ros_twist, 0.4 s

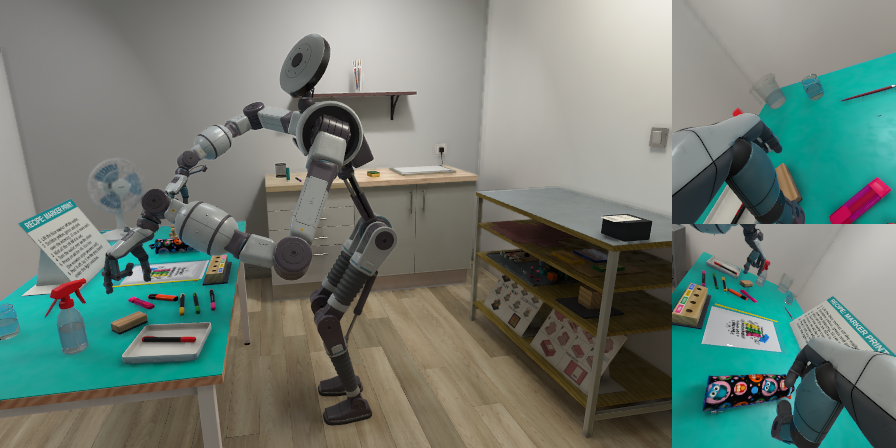R 708 -279 170, -1 0 -100, 57 82 -1, 12, tips 24 35 133, 26 81 135, 9 54 93. L 730 445 121, -1 1 -100, -77 -63 0, 62, tips 22 -3 153, 22 -117 155, 9 -54 93. Base. Camera 292 1762 619, -15 -95 -26, -99 16 -3

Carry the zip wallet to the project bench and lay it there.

right_twist: {linear: {x: 0.000, y: 0.000, z: 0.000}, angular: {x: 0.00, y: 0.00, z: 0.00}}
right_gripper: {position: 0.012}
right_thumb: {thumb_x: 0.000, thumb_y: 0.000, thumb_z: 0.000}
right_index: {index_x: 0.000, index_y: 0.000, index_z: 0.000}
right_middle: {middle_x: 0.000, middle_y: 0.000, middle_z: 0.000}
left_twist: {linear: {x: 0.003, y: -0.088, z: 0.011}, angular: {x: 0.01, y: -0.03, z: -0.72}}
left_gripper: {position: 0.039}
left_thumb: {thumb_x: 0.004, thumb_y: -0.034, thumb_z: -0.032}
left_index: {index_x: 0.001, index_y: 0.034, index_z: -0.017}
left_middle: {middle_x: 0.000, middle_y: 0.000, middle_z: 0.000}
cmd_vel: {linear: {x: 0.000, y: 0.000}, angular: {z: 0.000}}
